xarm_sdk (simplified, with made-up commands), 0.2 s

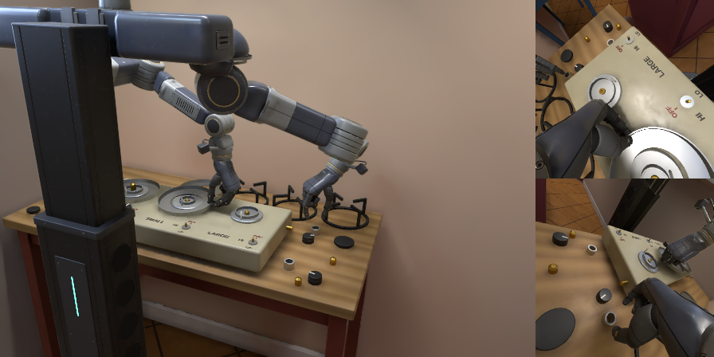R 418 -361 68, 0 0 -100, -64 77 0, 25, tips 15 19 125, 15 75 126, 6 43 74, -10 40 66, -21 39 59. L 304 -70 98, -5 52 -85, 3 85 52, 0, tips 14 -40 124, 18 -52 125, 5 -51 124, -10 -43 56, -22 -42 51. Base. Camera -706 -613 637, 87 32 -37, 36 -93 3
right.set_servo_cartesian([418.5, -361.1, 68.2, 179.9, 0.0, -140.0])
right.set_gripper_position(225)
right.move_thumb(14.7, 18.6, 124.6)
right.move_index(15.2, 74.9, 125.6)
right.move_middle(6.4, 43.2, 73.9)
right.move_ring(-9.8, 40.1, 66.1)
right.move_little(-21.0, 39.5, 59.2)
left.set_servo_cartesian([304.0, -69.8, 98.5, 148.6, -3.5, 179.9])
left.set_gripper_position(0)
left.move_thumb(14.3, -40.0, 124.1)
left.move_index(18.1, -52.0, 125.3)
left.move_middle(5.5, -50.7, 123.9)
left.move_ring(-10.4, -42.8, 56.1)
left.move_little(-22.0, -42.4, 50.7)
base.move(0.0, 0.0, 0.0)

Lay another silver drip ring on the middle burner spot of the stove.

right.set_servo_cartesian([418.5, -361.1, 68.5, 179.9, -0.1, -140.0])
right.set_gripper_position(219)
right.move_thumb(14.8, 18.7, 124.7)
right.move_index(15.6, 74.6, 125.6)
right.move_middle(6.4, 43.2, 73.4)
right.move_ring(-9.8, 40.2, 65.7)
right.move_little(-20.7, 39.5, 59.2)
left.set_servo_cartesian([305.1, -69.7, 93.0, 148.5, -3.4, 179.9])
left.set_gripper_position(3)
left.move_thumb(16.7, -68.7, 110.3)
left.move_index(19.4, -36.1, 118.3)
left.move_middle(5.2, -42.9, 120.0)
left.move_ring(-10.6, -43.0, 56.1)
left.move_little(-21.6, -42.4, 50.5)
base.move(0.0, 0.1, 0.0)
